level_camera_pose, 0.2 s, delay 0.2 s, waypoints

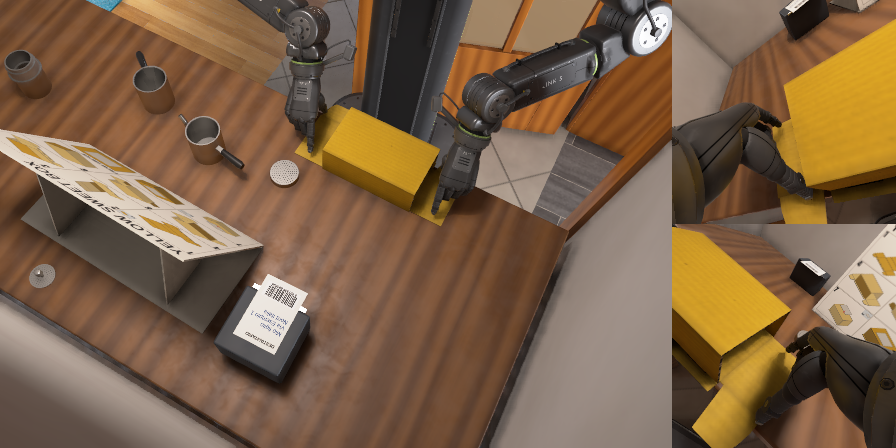R -13 952 644, 19 98 -5, -29 1 -96, 59, tips 12 -11 103, 12 86 105, 5 36 62, -9 34 55, -18 33 50. L 224 952 514, -10 99 6, 26 -4 97, 60, tips 13 10 103, 13 -88 104, 5 -37 62, -9 -34 55, -18 -33 50. Base. Camera 1758, 2 91 42, 100 -3 0
R497738411519598495471501404059t500500500i500500500m500500500r500500500l500500500 L556738378490599506526496597060t500500500i500500500m500500500r500500500l500500500 B500500500

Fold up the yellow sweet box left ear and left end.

R497735411520598494471500404049t500508501i500491496l501500499 L557738379490599504528499596049t500493501i500513495
